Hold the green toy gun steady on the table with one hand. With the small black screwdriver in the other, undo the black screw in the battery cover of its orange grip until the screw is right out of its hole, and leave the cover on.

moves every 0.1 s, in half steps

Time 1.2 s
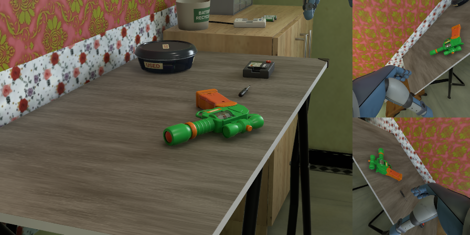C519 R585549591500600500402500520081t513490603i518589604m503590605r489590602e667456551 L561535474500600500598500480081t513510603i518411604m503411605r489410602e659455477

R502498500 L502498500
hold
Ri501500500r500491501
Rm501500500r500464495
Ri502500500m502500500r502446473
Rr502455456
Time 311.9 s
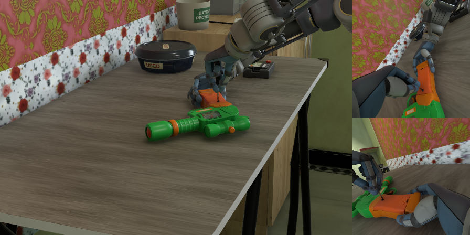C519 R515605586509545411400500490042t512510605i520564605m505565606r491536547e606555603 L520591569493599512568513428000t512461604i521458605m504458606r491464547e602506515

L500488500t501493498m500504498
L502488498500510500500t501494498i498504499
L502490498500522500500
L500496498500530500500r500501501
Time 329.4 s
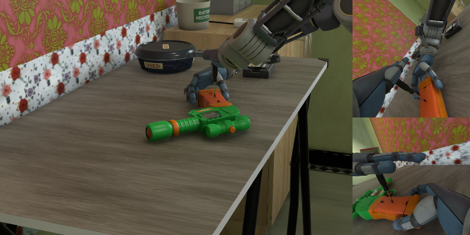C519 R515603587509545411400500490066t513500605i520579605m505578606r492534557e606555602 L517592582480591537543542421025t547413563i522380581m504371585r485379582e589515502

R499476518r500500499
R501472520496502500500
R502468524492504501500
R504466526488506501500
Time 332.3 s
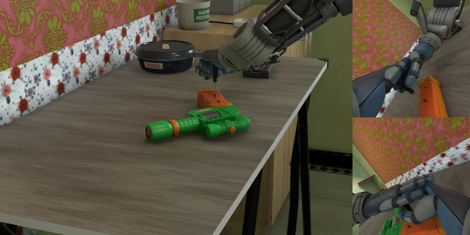C519 R518585579489510401401500511027t513519605i520558606m505559605r492534556e619543613 L517592582480591537543543421025t547413563i523379581m504371585r485379582e589515502

Rt500505500i500494500m500495500
Rt500505500i500494500m500495500
Rt500505500i500494500m500495500
Rt500504500i500494500m500495500
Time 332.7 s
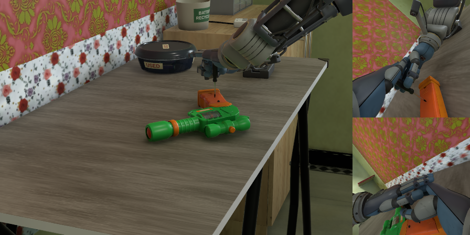C519 R518585579489510401401500511015t513525605i520552606m505553605r492534556e619543613 L517592582480591537543543421025t547413563i522379581m504371585r485379582e589515502

Rt500505500i500494500m500495500
Rt500505500i500498500m500495500
Rt500505500i500499499m500494500
R502498498t500504499i499495499m500498499r500500499
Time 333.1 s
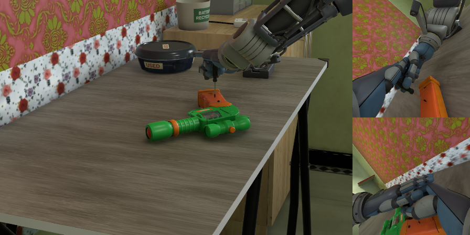C519 R518585580489510401401500511009t513528605i520550606m506549607r492534556e619543613 L517592582479590537543543421025t547413563i522379581m504371585r485379582e589515502

Rt500509496i499492497m499496497r500500498
Rt501514495i498489497m499494496r500500497
Rt501514494i498490496m499493496
Rt501514495r500500498
Rr500500498
Rr500500498
Rr500500498
hold
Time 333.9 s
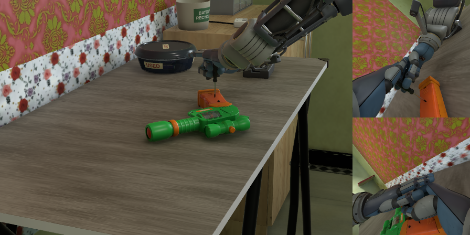C519 R518585579489510401401500511007t513529604i520548606m505549605r492534551e619543613 L517592582479590537543543421025t547413563i522379581m504371585r485379582e589515502

Rm500494498r500500498 L500504496
L500498496
L502488496
Rr500501498 L502474496
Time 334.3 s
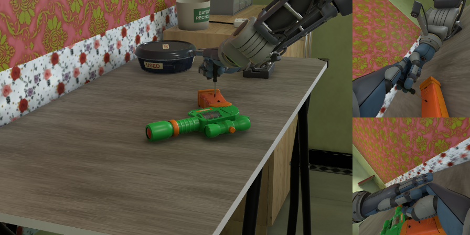C519 R518585579489510401401500511007t513529604i520548606m505549605r492534549e619543613 L517590581480591537544542421025t547413563i522380581m504371585r485379582e590514502

R502492502 L502470494
R505482508 L504476494
R505476514508500497500 L503482492
R507480514522502494500m500494497r500501499 L503486490
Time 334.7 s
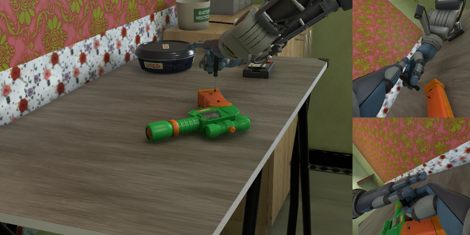C519 R518582582489515402401501512007t512529604i520548606m505549605r492535548e620540612 L517586580480591537543542421025t547413563i522380581m504371585r485379582e591511501

R507484514532504494500 L505486486
R509486517536504493500 L507486481
R510490521535504491500 L509488479
R512492523535506491500 L509490479
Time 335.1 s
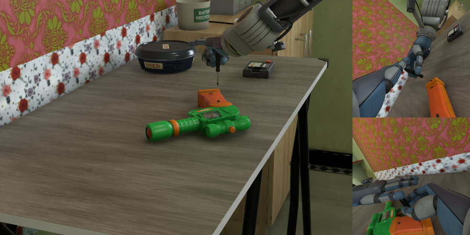C519 R520581586487541410401503515007t512529604i520548606m506549605r492536547e622527608 L518583576480591537543542421025t547413563i522380581m504371585r485379582e593508498

R514494523535506491500 L507492481498500498500
R514496525535504491500 L505496484496498496500
R514498525535504491500 L505498486492498497500
R516500527535504491500 L505496488490498495500
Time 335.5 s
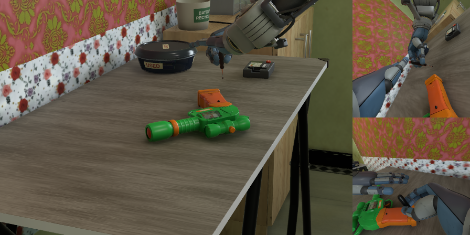C519 R523581593487564424402505520007t512529604i520548606m506549605r492536547e624516603 L519583573482593533545538419025t547413563i522380581m504371585r485379582e595506498

R518502527535504491500 L505496490489498493500
R520506527533504492500 L503498492489498493500
R520508527533504492500t503514496r500501500 L503500492489498493500
R520510527535504491500 L505500492488498495500
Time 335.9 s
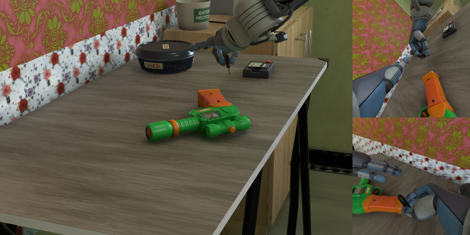C519 R527584599490582444403505524007t513528604i520548606m506549605r492536547e625509596 L520583570487596525548528417025t547413563i522380581m504371585r485379582e597504502

R520510527535504491500 L503498490488496495500
R522512525535504491500 L503498492489496493500
R522516523535504491500 L504500494489498493500
R520520523535506491500 L504500494489498493500
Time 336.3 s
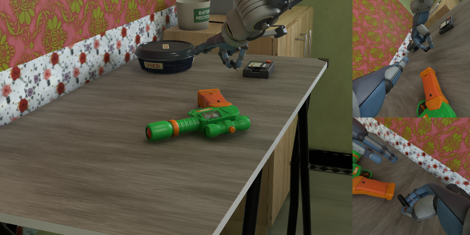C519 R531588606494595468404504529007t513528605i520548606m506549605r492537547e624503589 L521583569491598516551518416025t547413563i522380581m504371585r485379582e600503507

R520522521535506491500 L502500494489498493500
R521522517535504491500 L502500494488498495500
R521524515533504492500 L502502496488498495500
R519528513533504492500 L502502498489496493500
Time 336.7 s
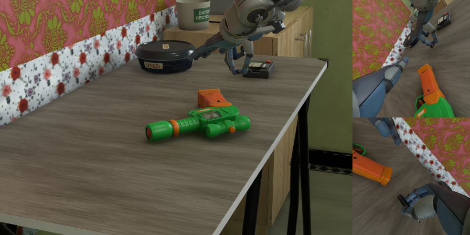C519 R535593610499600491406502533007t513528605i520548606m506549605r492537547e621499580 L521584567495600508553510416025t547413563i522380581m504371585r485379582e602504512

R517530511530504494500 L502502498489496493500
R515532509522502496500 L502500498490498495500
R515534507512502497500 L502500498492498497500
R510532503
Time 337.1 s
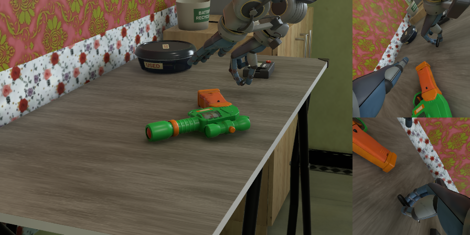C519 R539601613503600508406500535007t513528605i520548606m506549605r492537547e617500574 L521585567500600501556501417025t547413563i522380581m504371585r485379582e603506517

R506522502502500500500 L502498500498500498500
hold
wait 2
Lt502501500i499501501m500501501
Lt516516509i497508508m499516512r500507507
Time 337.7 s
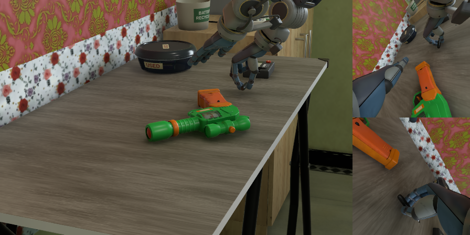C519 R539603614503600508406500535007t513528605i520548606m506549605r492537547e616502575 L521585567500600500555500417025t547413563i522380582m504371586r485379582e603506517

R502498498 Lt518540525i493519517m499560518r502537519
Lt501565538i492523518m501586492r505575506
Lt464578535i493524515m502574468r506579470
Lt450564520m503538462r504553459
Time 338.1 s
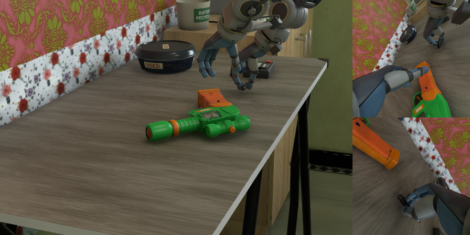C519 R539603613503600508406500535007t513528605i520548606m506549605r492537547e616501575 L521585567500600500555500417029t555470598i514402600m503454587r490449592e603506517

Lt462540505m502509479
Lt483520497m500502493r501502489
Lt494508498m500500495r501501495
R502502500 Lt495495499i500509501m500500496r500499495
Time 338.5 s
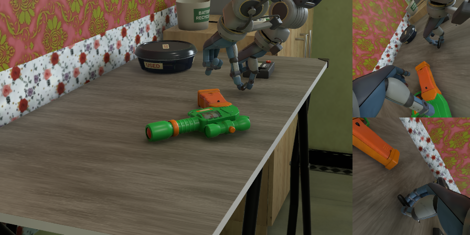C519 R539603613503600508406500535007t513528605i520548606m506549605r492537547e616501575 L521585567500600500555500417060t518510604i513410604m505464565r492467559e603506517

R502508500 Lt495487496i500512497
R502512500 Lt497485490i500512495
R502512500 Lt498487487i500512487
R502508500 Lt500492492i500508493
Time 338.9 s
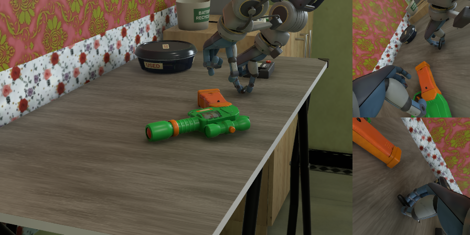C519 R539606613503600508406500535007t513528605i520548606m506549605r492537547e615503576 L521585567500600500555500417037t513494596i513426599m505463562r491466555e603506517

R500504498 Lt500497501i501504499m500500499r500500499
Lt500500499i500502497m500501500r500501500
R502498500 Lt500500499i500500499m500501500
Rt501507498i499496499m500497499 Lt500496497i500503498m500500499r500500499
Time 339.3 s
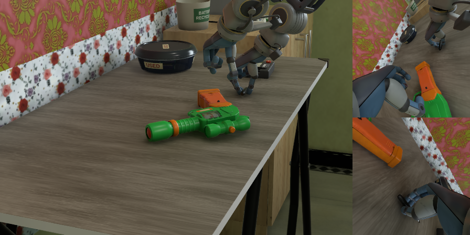C519 R539607613503600508406500535007t513528605i520548606m506549605r492537547e615503576 L521585567500600500555500417031t513491593i513432594m505464562r491467555e603506517

Rt500501500i499500500m500499500 Lt500494498i500504499m500500497r500500497
Rt500498500i500502500m500502500 Lt500500499i500499499m500499500r500499500
Rt500496500i500504500m500504500 Lt500500499i500500499m500499500r500500501
Rt500495499i500508499m500507499r500499502 Lt500502499i500498499m500500502r500500502
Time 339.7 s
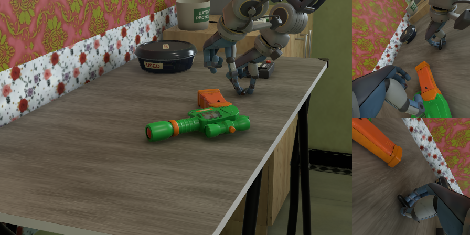C519 R539607613503600508406500535011t513526605i520550606m506550605r492537547e615503576 L521585567500600500555500417028t513488592i513432593m505463561r491466554e603506517

Ri500508500m500505500r500499504
Rt500498500i500506500r500499504 Li500500499
Ri500501500r500499505
Rt500497500i500504500m500504500r500499504
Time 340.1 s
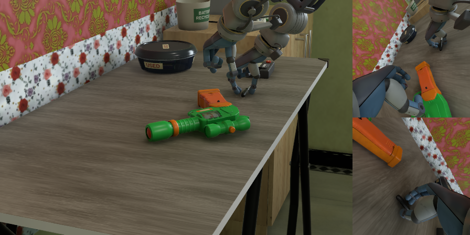C519 R539607613503600508406500535021t512522604i520556605m506555605r492535551e615503576 L521585567500600500555500417028t513489591i513432592m505464562r491466555e603506517

Rr500499504
Ri500502500
Rt500499500
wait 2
R502492500t500498500i500502500m500502500 Lt501490500i501512500
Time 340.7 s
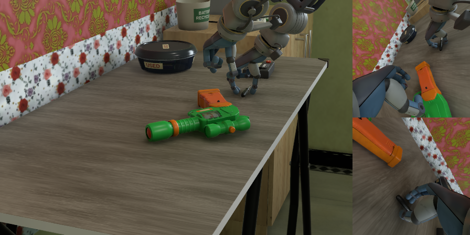C519 R539607613503600508406500535027t512520604i520559605m506559605r492534555e615503576 L521585567500600500555500417028t513489591i513432592m505464562r491466555e603506517

R500484498t500494500i500506500m500506500 Lt501488500
R496472496i500506500 Lt501489500i501512500
R492464495498500500500t500495500i500505500m500505500
R485464493488496501500t500485500i500514500m500514500 Lt500497500
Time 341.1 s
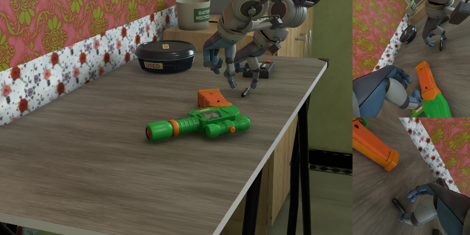C519 R538602613503600507406500535038t512514604i520565605m506565605r492534555e616501574 L521585567500600500555500417010t514477591i514445592m505464562r491466555e603506517

R477468492476492504500t500480500i500520500m500520500 Lt500503500i501502499
R475474492470490504500 Lt500501498i501506497m500500499r500500499
R473480490466488504500 Lt500499499i500500499m500499500r500500501
R471484488464488505500 Lt500495498i500504498m500500499r500500499
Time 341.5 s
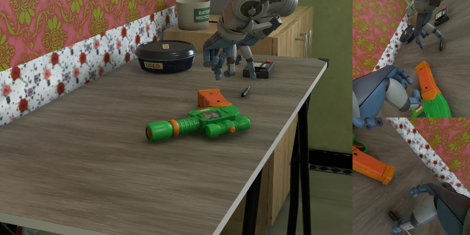C519 R532596610501599487404504527076t512495604i520584606m506584605r492534555e619504584 L521585567500600500555500417009t514477590i515449590m505464562r491466555e603506517

R471488486464488505500 Lt500498501i499497502m500500501r500500501
R471492484466488506500
R471494482466488506500e487548537
R471498480464490505500
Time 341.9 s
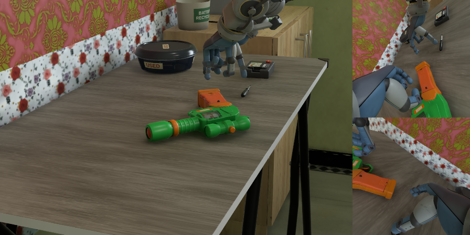C519 R525594606500592461402507517077t512494604i520584605m506585605r492534555e618513594 L521585567500600500555500417008t514475591i515446592m505464562r491466556e603506517

R472502478466488504500
R476506480466488504500
R476508478464490507500
R480510475464490507500
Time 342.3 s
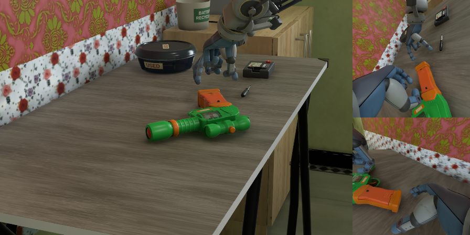C519 R520595602501581441401507508078t512494604i520584605m506585605r492534555e614527601 L521585567500600500555500417008t514475591i515446592m505464562r491466556e603506517

R482512475466488504500
R484514475466488504500
R488516475466488504500
R490518477466488504500
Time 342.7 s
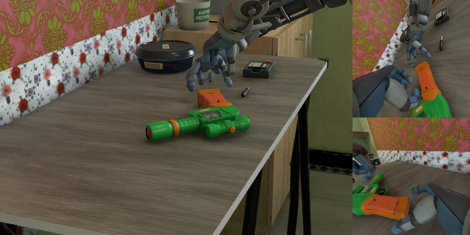C519 R516598595505560420400504496078t512494604i520584605m506585605r492534555e609544604 L521585567500600500555500417008t514475591i515446592m505464562r491466556e603506517

R492518474466490504500
R496520470476494504500
R500520468490496503500
R502516472
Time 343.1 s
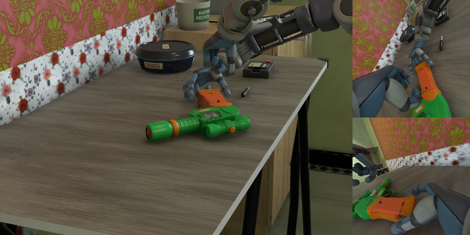C519 R515603589509546411401500490078t512494604i520584605m506585605r492534555e606557603 L521585567500600500555500417008t514475591i515446592m505464562r491466556e603506517

R503514480t500507500i500494500m499494500
R503506490t500513500i500488500m499488500 L500506500
Rm500488500 L498514502
R504498498t500511500i500490500m500488500 L498520504
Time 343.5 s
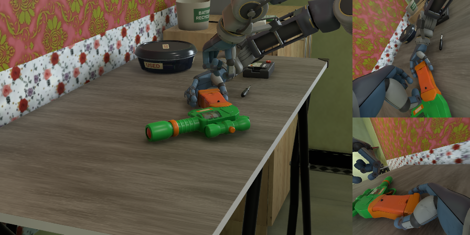C519 R515605586509546411401500490057t512505604i520574606m505575605r492534555e606556603 L521586567500600500555500417008t514475591i515446592m505464562r491466556e602507517

Rt500501500i500498500m500496500 L498522504
R504496500t501507500i500498500m500498500 L498524504
Rt501515499i499496500m500496499r500500498 L498524504
Rt502527495i499488499m500489498 L498522502
